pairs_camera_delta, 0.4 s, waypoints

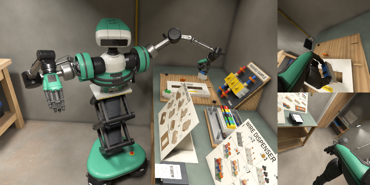R -368 45 952, -3 87 49, 45 45 -77, 96, tips 15 -12 123, 21 106 124, 4 106 125, -13 107 122, -28 104 102. L 513 -164 1634, -3 87 48, 51 43 -75, 25, tips 15 -20 124, 17 -73 125, 7 -45 63, -10 -42 56, -22 -42 51. Base. Camera 826, 3 -87 -49

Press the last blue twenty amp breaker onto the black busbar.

R: position x=+0 y=+0 z=+0 rotation rx=+0.0 ry=+0.1 rz=-0.1 thumb thumb_x=+0 thumb_y=+0 thumb_z=+0 | L: position x=+21 y=+53 z=-95 rotation rx=-1.5 ry=+31.3 rz=+17.2 grip=-15 thumb thumb_x=+3 thumb_y=-23 thumb_z=-6 index index_x=+1 index_y=+22 index_z=-6 middle middle_x=+0 middle_y=+0 middle_z=+0 ring ring_x=+0 ring_y=+1 ring_z=+0 little little_x=+1 little_y=+1 little_z=+0 | base forward=+0 left=+0 turn_left=+0.0
